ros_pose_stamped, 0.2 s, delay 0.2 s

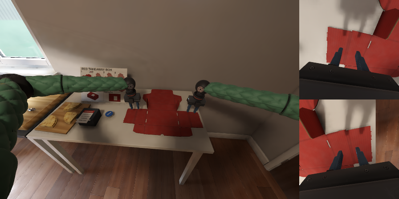R 761 -248 68, 0 11 -99, 0 -99 -11, 40. L 760 173 68, 1 -11 -99, 0 -99 11, 40. Base. Head 5 38. Camera 150 7 640, 78 7 -62, 9 -100 0
right_pose: {position: {x: 0.7609, y: -0.2476, z: 0.0679}, orientation: {x: -0.999, y: 0.001, z: -0.001, w: 0.055}}
right_gripper: {position: 0.0404}
left_pose: {position: {x: 0.7603, y: 0.1733, z: 0.0679}, orientation: {x: 0.998, y: 0.000, z: 0.003, w: 0.056}}
left_gripper: {position: 0.0400}
base: {forward: 0.0000, left: 0.0000, turn_left: 0.000}
head: {pan: 0.088, tilt: 0.662}

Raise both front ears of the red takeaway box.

right_pose: {position: {x: 0.7347, y: -0.3136, z: 0.0414}, orientation: {x: -0.999, y: 0.001, z: 0.001, w: 0.038}}
left_pose: {position: {x: 0.7333, y: 0.2398, z: 0.0410}, orientation: {x: 0.999, y: 0.001, z: -0.002, w: 0.040}}
base: {forward: -0.0001, left: 0.0000, turn_left: 0.000}
